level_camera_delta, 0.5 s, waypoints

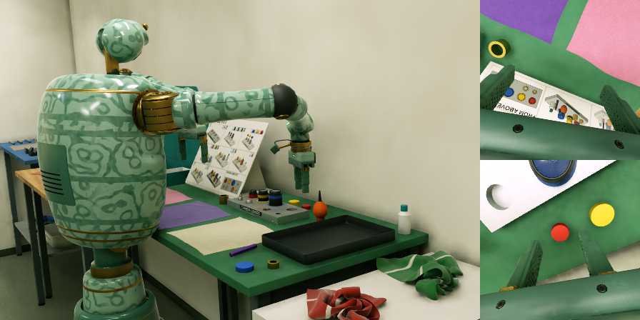R 179 413 1765, 0 100 0, -27 0 96, 49. L -185 332 1976, 1 100 0, -69 1 72, 110. Base. Camera 1336, -1 17 98, 100 5 0

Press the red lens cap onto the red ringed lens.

R510529501500495500500 L500500500 B500500500
